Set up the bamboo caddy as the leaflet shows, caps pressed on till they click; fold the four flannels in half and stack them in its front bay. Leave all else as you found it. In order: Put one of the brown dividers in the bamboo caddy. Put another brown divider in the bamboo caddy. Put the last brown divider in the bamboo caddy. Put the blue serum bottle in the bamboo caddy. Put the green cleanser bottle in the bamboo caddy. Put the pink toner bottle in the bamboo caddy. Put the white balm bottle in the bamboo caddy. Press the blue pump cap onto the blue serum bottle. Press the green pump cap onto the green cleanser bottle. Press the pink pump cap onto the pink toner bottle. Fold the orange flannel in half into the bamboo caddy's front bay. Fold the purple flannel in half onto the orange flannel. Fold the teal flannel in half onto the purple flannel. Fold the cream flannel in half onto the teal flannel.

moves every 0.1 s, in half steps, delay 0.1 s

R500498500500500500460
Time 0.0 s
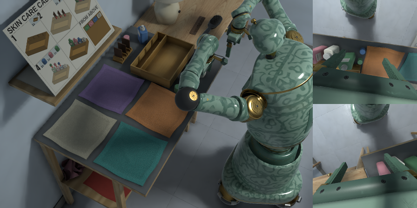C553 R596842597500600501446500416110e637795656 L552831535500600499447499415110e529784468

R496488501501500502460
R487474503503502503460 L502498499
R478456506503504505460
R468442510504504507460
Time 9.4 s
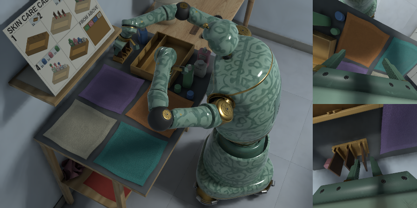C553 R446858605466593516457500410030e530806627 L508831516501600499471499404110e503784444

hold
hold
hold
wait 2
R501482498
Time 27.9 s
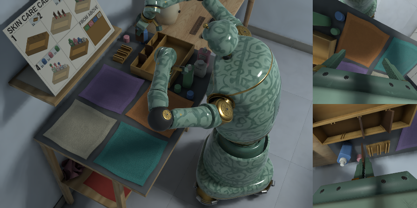C553 R478841624466593517456500410004e559795656 L508831516501600499471499404110e503784444

R576502525e560512539
R565504520
R552510516498502499500
R533518509
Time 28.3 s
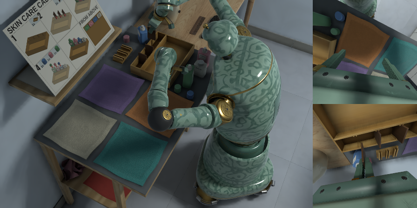C553 R492842629467593517455501411004e570797662 L508831516501600499471499404110e503784444

R515522504
R504514501501500498500
hold
hold
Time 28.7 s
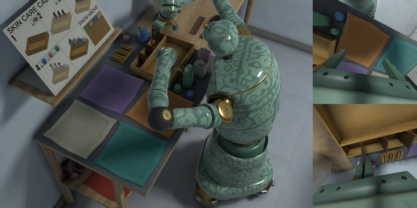C553 R495845630467593517454500411004e572799664 L508831516501600499471499404110e503784444

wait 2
R502500501
R502502501
R502506501
R500508500
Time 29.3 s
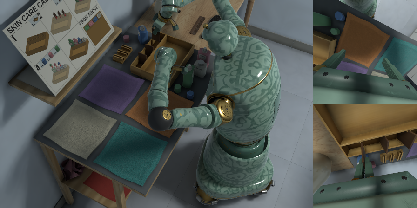C553 R495846630467593517454501411004e572799664 L508831516501600499471499404110e503784444

R500510500
R502510501
R502510501
R502510499
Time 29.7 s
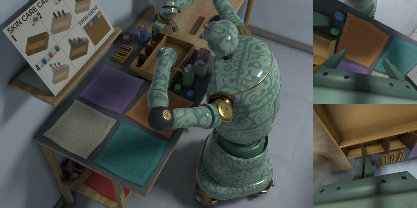C553 R495848630467593517454501411004e572800664 L508831516501600499471499404110e503784444

R501510498
R500510500
R502510501
R502510499
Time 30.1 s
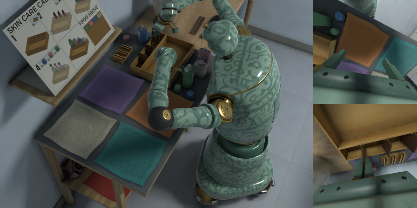C553 R495850630467593517454501411004e571801664 L508831516501600499471499404110e503784444

R502510499
R502510501
R502510501
R500510500
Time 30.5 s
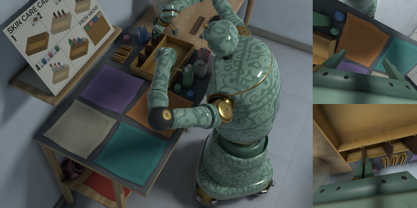C553 R495853630467593517454501411004e571802664 L508831516501600499471499404110e503784444

R500510500
R501510498
R502510499
R502510501
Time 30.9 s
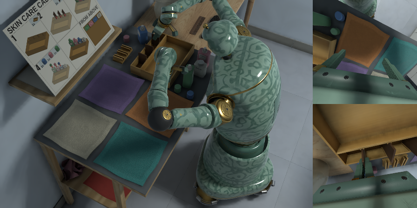C553 R495855630467593518454501411004e571803664 L508831516501600499471499404110e503784444

R502510501
R502510501
R500510500
R500510500
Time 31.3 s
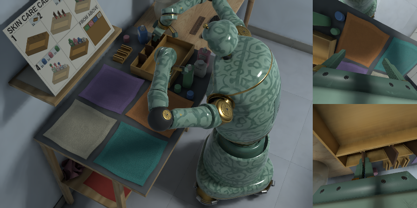C553 R495858630467593517454500411004e571805665 L508831516501600499471499404110e503784444

R502508499
R502506499
R500498500
hold
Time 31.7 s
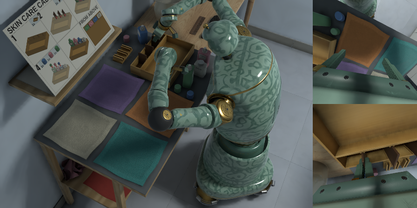C553 R495859630467593518454501411004e571805665 L508831515501600499471499404110e503784444

hold
hold
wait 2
R502498499500500500526
hold
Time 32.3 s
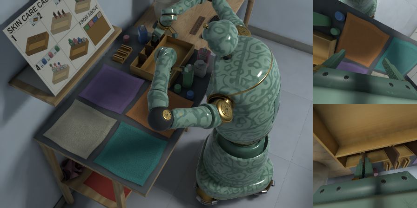C553 R495859630467593517454501411004e571805665 L508831516501600499471499404110e503784444

hold
hold
hold
hold
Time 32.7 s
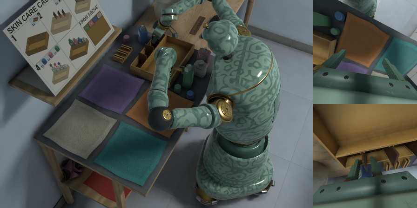C553 R495858630467593517454501411030e571805665 L508831516501600499471499404110e503784444

R502482501500500500538
R500462500
R500442500
R500434500500502500500
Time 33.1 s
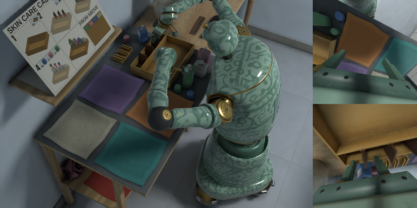C553 R495853630467593517454500411068e571802664 L508831516501600499471499404110e503784444

R494446507497508497500
R488462513493516494500
R483482516492522492500
R480492520490526491500
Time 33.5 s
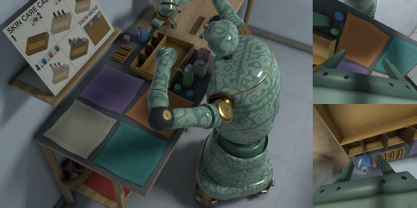C553 R494844632471594517449499414068e570798663 L508831516501600499471499404110e503784444

R478496521490528491500
R477496523490528491500
R478496521490528491500
R478498519490528491500
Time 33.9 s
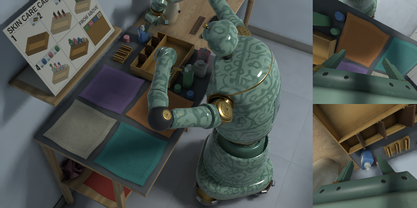C553 R488842637482597514431497428068e563797659 L508831516500600499471499404110e503784444

R480498520489528493500
R480496521490526491500
R478496521490526491500
R478496519488528491500
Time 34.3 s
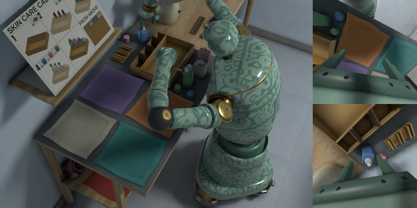C553 R484842641491599508417497444068e557796655 L508831516500600499471499404110e503784444

R478496519490528491500
R480502520491524494500
R486524515493518496500
R492550508495512497500
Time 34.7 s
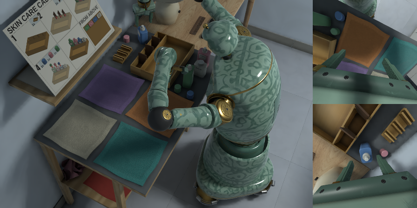C553 R479843645499600501408499461068e551798651 L508831515500600499471499404110e503784444

R497562503
R500562500
R501550498
R501536498
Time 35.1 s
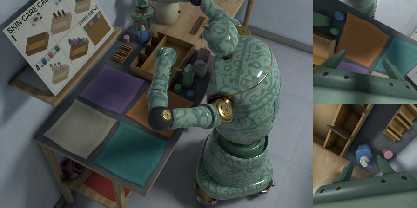C553 R478854645500600500406500465068e550803652 L508831516501600499471499404110e503784444

R501518498
hold
R502498501
hold
hold
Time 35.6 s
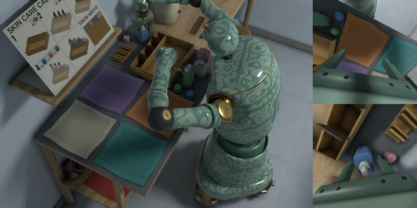C553 R478859645500600500407500464068e551806653 L508831516501600499471499404110e503784444

hold
R502498501500500500493
hold
R501500498500500500493
R501500498
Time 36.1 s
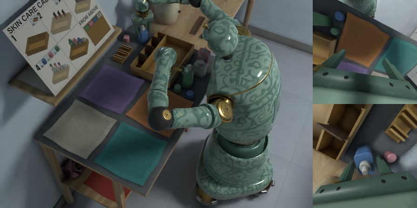C553 R478859645500600500407500464061e551806653 L508831516501600499471499404110e503784444

R500498500500500500493
R502498501
R502498499500500500493
hold
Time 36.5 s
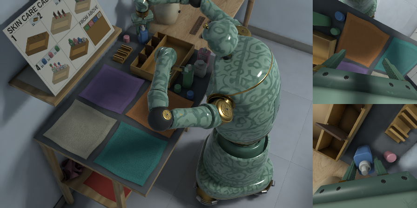C553 R478859645500600500407500464047e550806653 L508831516501600499471499404110e503784444

R500498500500500500493
hold
hold
R502498499
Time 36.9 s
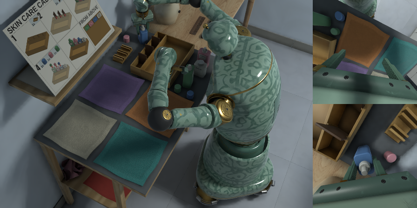C553 R478859645500600500407500464043e550806653 L508831516501600499471499404110e503784444

hold
hold
hold
R502482501
R502464501
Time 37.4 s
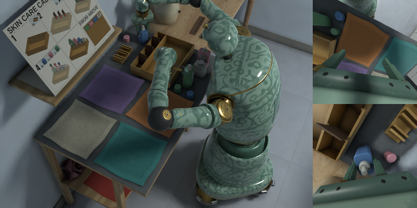C553 R478859645500600500407500464043e551806653 L508831516501600499471499404110e503784444

R501446498
R501434498
R500426500
R502422501
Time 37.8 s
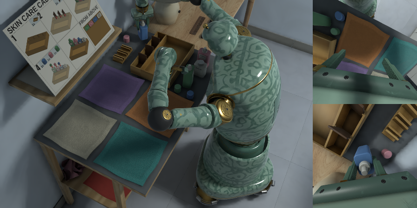C553 R478850645500600500407500464043e550801651 L508831516501600499471499404110e503784444

R503426497502502501500
R506436493502506501500
R510460486500514500500
R514482477500522500500
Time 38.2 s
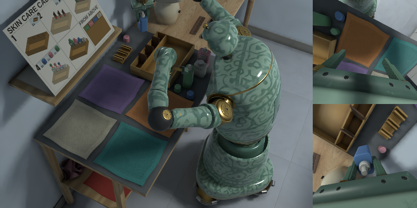C553 R479834645500600500406500466043e550792648 L508831516501600499471499404110e503784444

R517494474500526500500
R518498472500528500500
R518498470498528499500
R518500470498528499500
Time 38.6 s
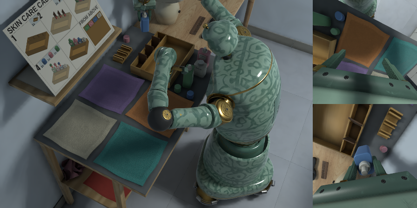C553 R482832640500600501401500484043e553791649 L508831516501600499471499404110e503784444

R518500470500528500500
R518498472500528500500
R516498471498528499500
R516498471498528499500
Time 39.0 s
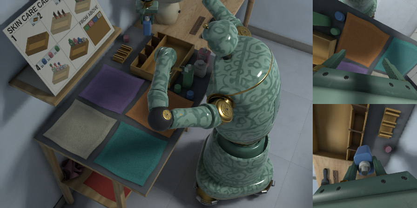C553 R486833633500600500400500508043e555792651 L508831516501600499471499404110e503784444

R518498472500526500500
R518498472500526500500
R518498472500528500500
R518498472500528500500
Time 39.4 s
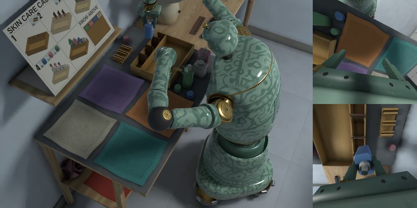C553 R489833627500600500403500526043e556793652 L508831516501600499471499404110e503784444

R517500474498524499500
R514502479498520499500
R508508486500512500500
R505512491500506500500
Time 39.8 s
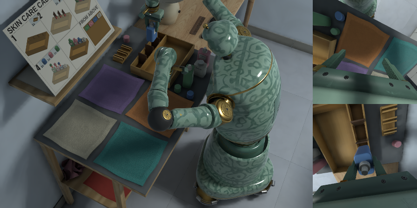C553 R492833622500600500410500543043e556794653 L508831516501600499471499404110e503784444

R503508497
hold
hold
hold
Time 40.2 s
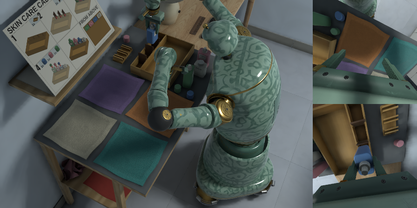C553 R492835621500600500411500546043e556795654 L508831516501600499471499404110e503784444

R502500501
R502504501
R502506499
R502508499e497514503
R502510501
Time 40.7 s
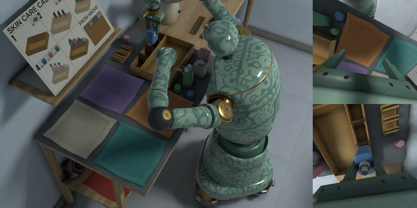C553 R493836621500600500411500545043e556796654 L508831516501600499471499404110e503784444

R502510501
R502508499
R502508499
R500508500
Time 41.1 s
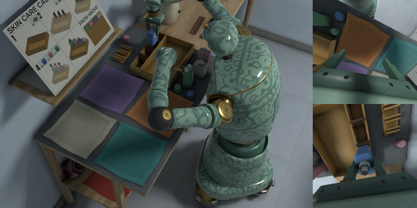C553 R493839621500600500411500545043e556798655 L508831516501600499471499404110e503784444

R500510500
R501510498
R502508499
R502508499
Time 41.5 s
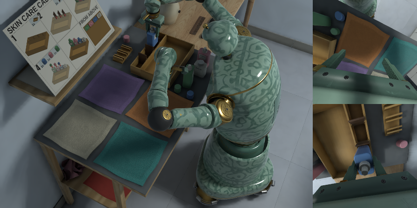C553 R493842621500600500411500545043e556800655 L508831516501600499471499404110e503784444

R502510501
R502510501
R500508500
R501508498
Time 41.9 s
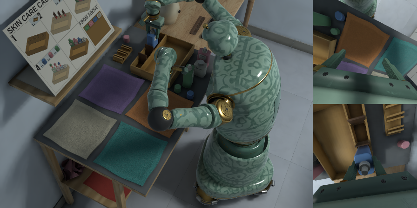C553 R493844621500600500411500545043e556801656 L508831516501600499471499404110e503784444

R502510499
R502510501
R502508501
R502508499
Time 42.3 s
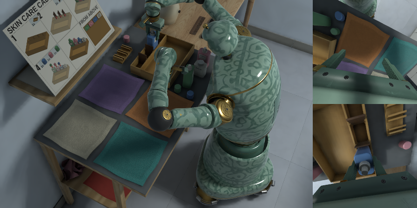C553 R493847621500600500411500545043e556803656 L508831516501600499471499404110e503784444

R501508498
R500508500
R502510501
R502510499
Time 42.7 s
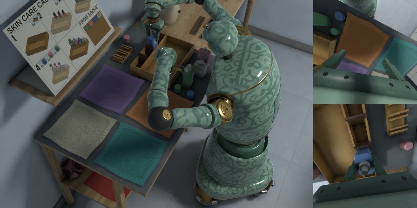C553 R492849621500600500411500545043e556804656 L508831516501600499471499404110e503784444

R502508499
R501508498
R500510500
R502510501
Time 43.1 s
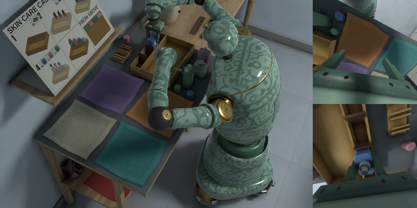C553 R493851621500600500411500545043e556805657 L508831516501600499471499404110e503784444

R502508501
R502508499
R501508498
R500510500
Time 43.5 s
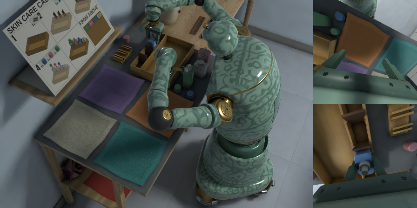C553 R493854621500600500411500545043e556807657 L508831516501600499471499404110e503784444

R502510501
R502508499
R502508499
R501508498
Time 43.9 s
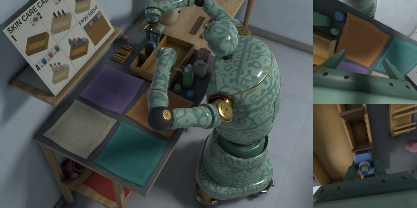C553 R493856621500600500411500545043e556808657 L508831516501600499471499404110e503784444

R502498501
hold
hold
hold
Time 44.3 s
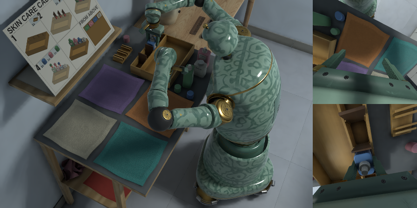C553 R493857621500600500411500545043e556808657 L508831516501600499471499404110e503784444

hold
hold
R500498500500500500525
hold
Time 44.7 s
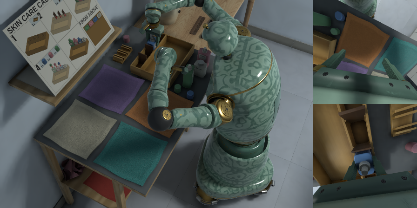C553 R493857621500600500411500545043e556808657 L508831516501600499471499404110e503784444

hold
hold
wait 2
R502480499
R502460499
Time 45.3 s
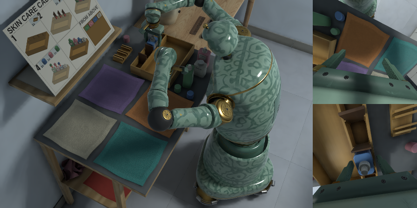C553 R493857621500600500411500545068e556808657 L508831516501600499471499404110e503784444

R500442500
R500432500
R503424497
R509426490
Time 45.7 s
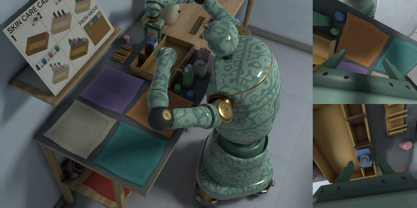C553 R493844621500600500411500545068e556800655 L508831516501600499471499404110e503784444

R524448471
R540472453500496500500
R550488439
R555496434500496500500
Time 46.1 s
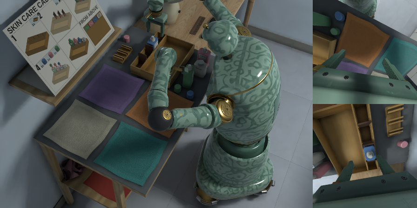C553 R499834614499600500410499544068e557796655 L508831516501600499471499404110e503784444

R556498432501494498500
R556498430499494498500
R556498430499496498500
R556498432498496499500
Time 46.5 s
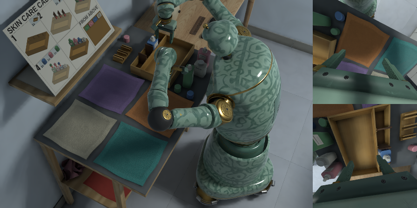C553 R509834601499600501409499541068e556796654 L508831516501600499471499404110e503784444

R556498432498496499500
R558498431499494498500
R556498430499494498500
R556498430e461504467
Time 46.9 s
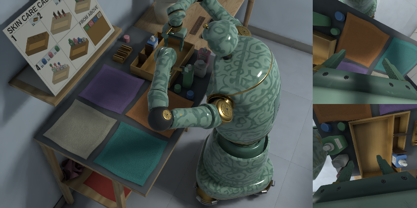C553 R521833587500600500407500538068e552795650 L508831516501600499471499404110e503784444

R556498432500496500500e457504459
R556500432501494498500
R550508437499494498500
R543518447
